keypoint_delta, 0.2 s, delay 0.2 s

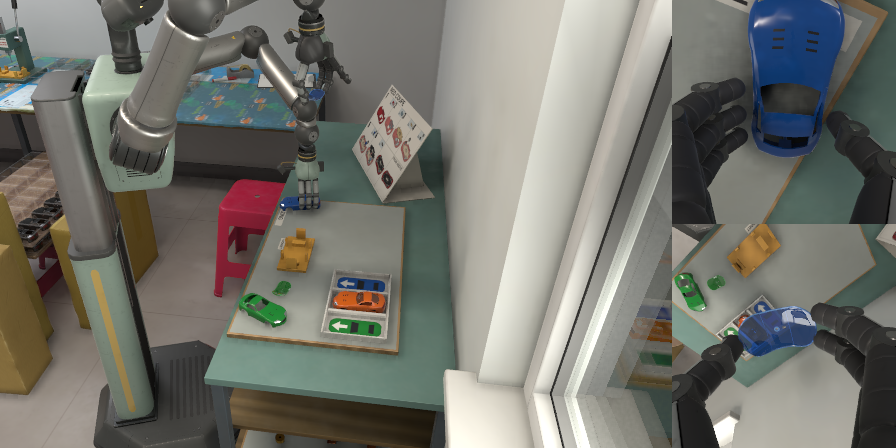R -39 483 1312, 7 99 9, 65 -11 75, 56, tips 0 -42 145, 23 29 146, 0 32 146, -23 91 139. L -79 953 1591, 0 100 -3, -13 3 99, 66, tips 0 45 145, 23 -39 146, 0 -39 146, -23 -38 146. Base. Camera 995, 1 55 83, 100 -2 0

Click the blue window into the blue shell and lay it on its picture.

R500500500510498512490502489t500505500i500497499m500497499r500504497 L500502500503499476497500524t500492500i500508500m500508500r500508500 B500500500
